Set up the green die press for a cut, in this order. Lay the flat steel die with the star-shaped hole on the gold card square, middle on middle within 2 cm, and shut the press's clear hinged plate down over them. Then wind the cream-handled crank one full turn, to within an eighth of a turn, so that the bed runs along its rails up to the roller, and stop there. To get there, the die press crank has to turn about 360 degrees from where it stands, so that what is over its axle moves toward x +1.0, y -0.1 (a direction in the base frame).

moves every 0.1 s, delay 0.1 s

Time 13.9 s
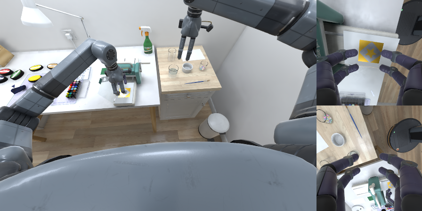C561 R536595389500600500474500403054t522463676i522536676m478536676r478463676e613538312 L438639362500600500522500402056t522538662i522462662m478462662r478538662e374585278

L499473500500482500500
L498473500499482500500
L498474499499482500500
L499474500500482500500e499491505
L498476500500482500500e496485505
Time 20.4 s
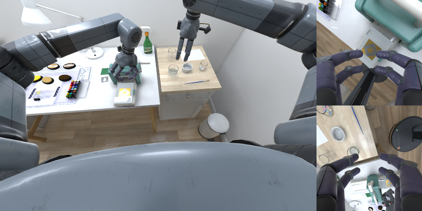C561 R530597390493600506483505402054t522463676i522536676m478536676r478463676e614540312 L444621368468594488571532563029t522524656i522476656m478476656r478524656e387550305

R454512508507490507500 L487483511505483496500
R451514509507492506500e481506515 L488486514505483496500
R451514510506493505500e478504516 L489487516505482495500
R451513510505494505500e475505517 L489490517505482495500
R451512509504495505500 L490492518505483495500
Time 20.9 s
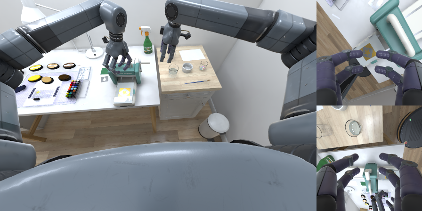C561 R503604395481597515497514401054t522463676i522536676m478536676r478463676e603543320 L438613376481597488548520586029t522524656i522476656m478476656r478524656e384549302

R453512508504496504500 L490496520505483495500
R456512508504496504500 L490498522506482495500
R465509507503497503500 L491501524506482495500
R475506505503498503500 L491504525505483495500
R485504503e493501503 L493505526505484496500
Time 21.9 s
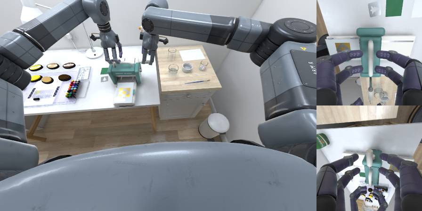C561 R480610399474595519504520402054t522463676i522536676m478537676r478463676e588546327 L431615399500600499497501600029t522524656i522476656m478476656r478524656e386552303

L500500502
hold
L500500500
hold
Rt500502500i500498500m500490500r500488500
Rm500489499r500485501
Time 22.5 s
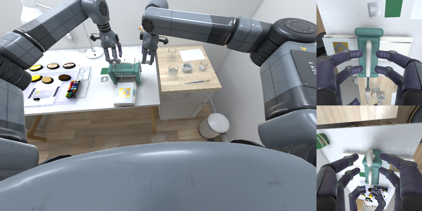C561 R480610399474595519504520402054t522463676i522536676m478536676r478463676e588546327 L431615400500600500496500600029t522524656i522476656m478476656r478524656e386552303

Rm500485496r500485501
Rm500485496r500484500
Rm500486495r500484499
Rm500486495r500484499
Rm500486494r500486498
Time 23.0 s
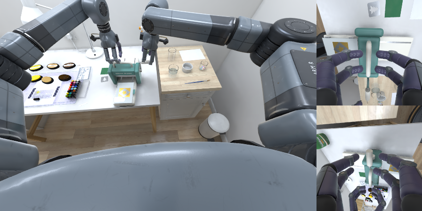C561 R480610399474595519504520402051t522465676i522535676m478515671r478439676e588546327 L431615400500600500496500600029t522524656i522476656m478476656r478524656e386552303

Rm500487494r500489499
Rm500487493r500491499
Rm500488492r500494500
Rm500488492r500494500
Rm500489492r500495500
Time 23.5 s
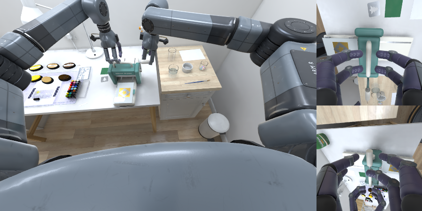C561 R480610399474595519504520402051t522465676i522535676m478496661r478423675e588546327 L431615400500600500496500600029t522524656i522476656m478476656r478524656e386552303

Rm500489491r500495500
R500500500m500491491r500495499 Lt500504500i500496500m500496500r500504500
R499505501m500493492r500495499 L500505499t500505500i500495500m500495500r500505500
R497511501m500496494r500495499 L499512499i500495500r500505500
R494518502m500497494r500495499 L499521499
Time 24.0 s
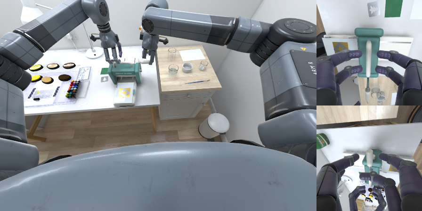C561 R479611400474595519504520402051t522465676i522535676m478482648r478415674e588547328 L431617399500600500496500600037t522528656i522472656m478472656r478528656e386553303

R493521503r500496499 L499527500
R494521503m500499497r500496499 L500526500
R495516503r500496499 L500519500
R497511502 L501514500
R498508501t500501500r500496500 L501511499
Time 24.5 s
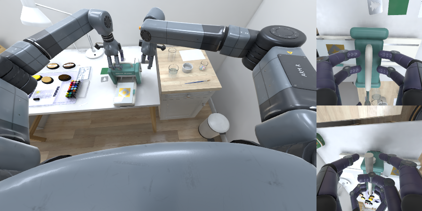C561 R476621401474595519504520402050t522465676i522535676m478480643r478409673e584551329 L430629399500600500496500600040t522530656i522470656m478471656r478529656e387558303

Rt500502499r500496499 L500508499
Rr500496499 L500507500
R500501500t500502499r500496499
Rr500497499
Lm500499501
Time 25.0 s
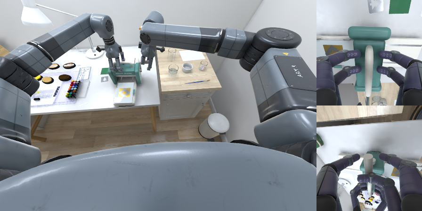C561 R476623401474595519504521402048t522467675i522535676m478480643r478403672e584552330 L430631400500600500496500600040t522529656i522471655m478471655r478529655e387558304

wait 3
R500500502 Lt500500501
Lr500501501
hold
R500501501 Li500500502m500499502
hold
hold
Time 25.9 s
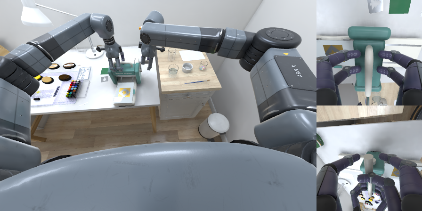C561 R476622402474595519504521402048t522468675i522535676m478480643r478402672e584552329 L430631400500600500496500600039t522529656i522471656m478471656r478529656e387558304

Rt500512502i500494502 Lm500498502
hold
Rt500513501i500494502 Li500499502r500501502
Rt500514498i500491500m500500501
Ri500490500 Lt499501500
Rt500508498i500490499 Li500499501
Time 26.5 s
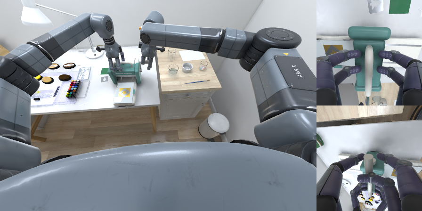C561 R476622402474595519504521402021t522486675i522526678m478480643r478402672e584552329 L430631400500600500496500600039t522529656i522471656m478471656r478529656e387558304

Rt500504499i500490499
Rt500504498i500490498 Lt501500500r500502501
Lt500499500
Rt500505498m500500499 Lt501499500
Rt500504500m500500498
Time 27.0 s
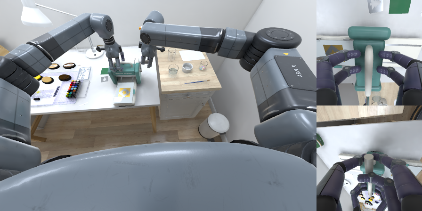C561 R476622402473595519504521402004t522490675i522513676m478480644r478402672e584552329 L430631400500600500496500600040t522530656i522470656m478471656r478529656e387558304

Rt500503501m500499498
R500501501500500500500t500502502m500499498 Lm500497501
R499501504
R499502509 Li500499501m500497502
R499505518t500496498m500500503
R500509525t500496499m500501504 Lt499501500r500502501
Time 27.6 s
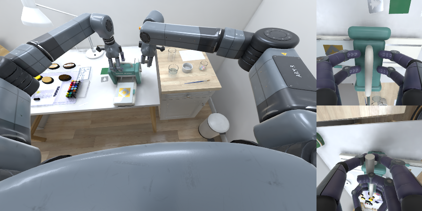C561 R476622404473594519504521402001t522491677i522512676m478479641r478402672e583552330 L430631400500600500496500600039t522529656i522471656m478470656r478529656e387558304

R499516528t500497499m500502505e482503504
R499523528m500504506 Li500498502
R500529524t500501500m500506507 Lr500503501
R500531518m500506505
R500533511t500502500m500505502
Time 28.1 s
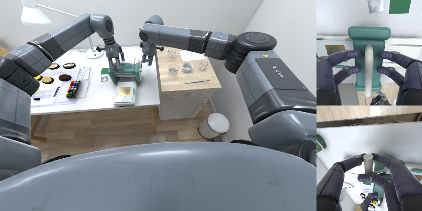C561 R476634418473595518504520402004t522488676i522512676m478481646r478402672e571558332 L430631400500600500496500600040t522530656i522471656m478470656r478530656e387558304

R499535505t500504499m500503499 Lt501500500
R500535497t500505499m500499496 Lr500502501
R500534490m500496494e503511498
R500531482t500502500m500494495
R501525478t500499500m500494497
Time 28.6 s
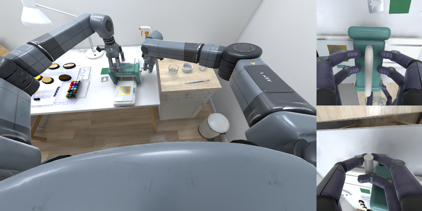C561 R475652415473595519504521402003t522490676i522512676m478479639r478402672e571565331 L430631400500600500496500600040t522530656i522470656m478470656r478530656e387558304

R501520472t500498500m500501505 Lm500498502r500501501
R501514469t500499498m500505507
R501506467m500509510
R501499466t500505496m500509509e521496495
R500491468t499509495m500505505e519492496
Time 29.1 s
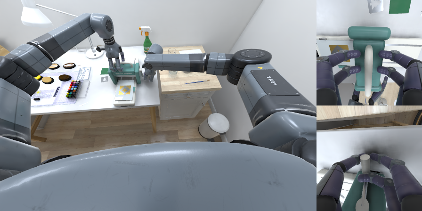C561 R476658398473594519504521402006t522486676i522511676m478482646r478402672e581567328 L430631400500600500496500600040t522530656i522470656m478470656r478530656e387558303

R500485470t499513494m500502501e518491496
R501480474t499515493m500497496e517489496 Lr500501502
R501475479t500515495m500495494
R501471485t500511497m500493493
R500468492t501508500m500494496
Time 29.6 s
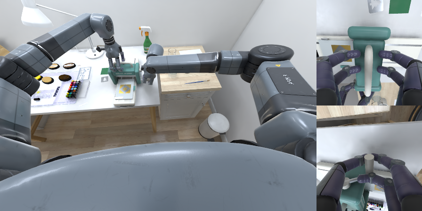C561 R477647386472594519504521402000t522492674i522511676m478479641r478402672e589562326 L430631400500600500496500600041t522530656i522470656m478470656r478530656e387558303

R500467499t501503500m500496500
R500466506 Lm500499502r500501501
R499468513t499491499m500508508
R499470520t498488500m500507505
R499476526m500505503e488488506
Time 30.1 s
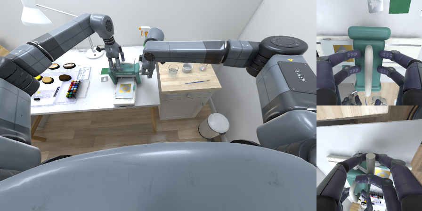C561 R477628389473594519504521402008t522487675i522514677m478479643r478402672e590555327 L430631400500600500496500600040t522530656i522470656m478470656r478530656e387558304

R499483530t500501498i500495499e488490505
R499490528t501509496i500492498m500499499
R499495524t501507499i500490497 Li500498501
R500499518t500501502i500488495 Lr500500501
R500501512t500498503i500488495m500501502 Lm500499501
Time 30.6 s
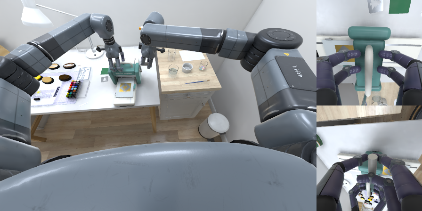C561 R476623402473595519504520402001t522490674i522511676m478478641r478402672e584552329 L430631400500600500496500600040t522530656i522470656m478470656r478530656e387558304

Ri500490495m500503504
Ri500494497m500505506
Ri500499499m500506507
hold
Rt500488500i500509501m500501500
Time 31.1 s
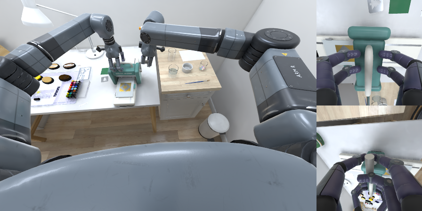C561 R476623403473594519504521402000t522488676i522508675m478479644r478402672e583552330 L430631400500600500496500600041t522530656i522470656m478470656r478530656e387558304

Rt500486500i500507499m500500498
R500502501t500484501i500508500m500499497
Rt500482501i500510501m500499497
Rt500482500i500512502
Rt500482500i500512502m500499500 Lr500500501
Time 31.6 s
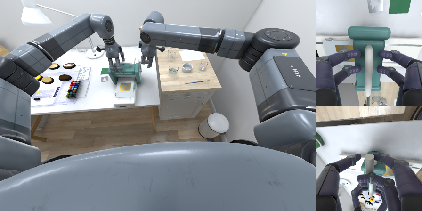C561 R476623403473594519504521402039t522463677i522521675m478479641r478402672e583552330 L430631400500600500496500600041t522530656i522470656m478470656r478530656e387558304

Rt500484499i500512502m500499502 Lr500500501
Ri500512501m500500504 Lr500499500
Rt500495499i500511500m500500504 Lr500499500
Rt500500499i500511500m500501504
Rt500502499i500511500m500502503
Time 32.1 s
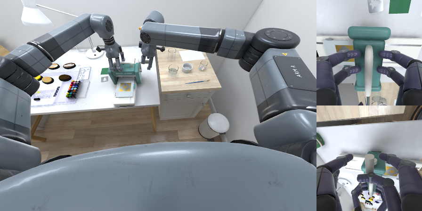C561 R476622403473594519504521402069t522448676i522536677m478479644r478402672e583552330 L430631400500600500496500600040t522530656i522470656m478470656r478529656e387558304

Ri500511499m500503501 Lr500500501
Ri500511499m500504499
R500501501t500499500m500504499
R501498500m500504499 L500502500t499499500
R502492499t500498501m500501498 L500496500
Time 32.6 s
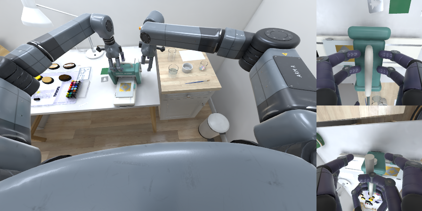C561 R476622403473595519504521402082t522449675i522551676m478482643r478402672e583552329 L430631400500600500496500600040t522530656i522470656m478470656r478529656e387558304

R505481497m500498499 L500485500r500501500
R508471493m500497500 L500471499i500501500m500501500
R512462487e516483494 L499459498i500501499m500501499e498492499
R515459481e520481492 L496453499e497480499
R516463476e524484489 L486459499i500501499
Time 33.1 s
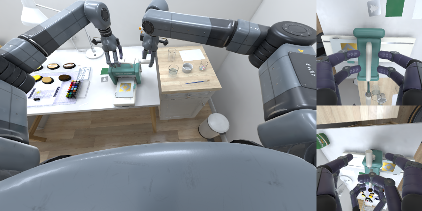C561 R481606397473594520504521402085t522448676i522552676m478480643r478402672e591546326 L430615399500600500496500600040t522529656i522470656m478470656r478530656e386553303

R515471473e524489488 L477467499t501501500
R512478477e519491490 L476478499
R509485482 L479485500
R506490488 L485492500
R504494493 L492496500
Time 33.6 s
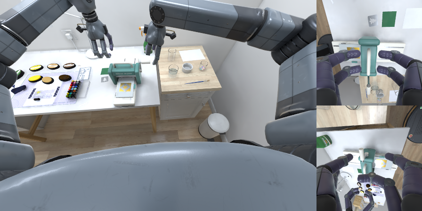C561 R488595387473594520504521402085t522448676i522552676m478480643r478402672e601541322 L419603399500600500496500600040t522530656i522470656m478471656r478530656e382547300

L497498500
hold
hold
hold
hold
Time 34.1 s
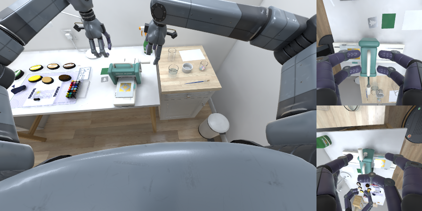C561 R488594386473595519504521402085t522448676i522552676m478480643r478402672e601541321 L418603399500600500496500600040t522530656i522470656m478471656r478530656e382547300

hold
R501500499
R501500498
L500500500
hold
hold
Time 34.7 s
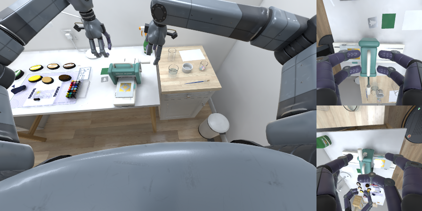C561 R488594385473595519504521402085t522448676i522552676m478480643r478402672e601541321 L418603399500600500496500600040t522530656i522470656m478471656r478530656e382547300

hold
hold
hold
hold
hold
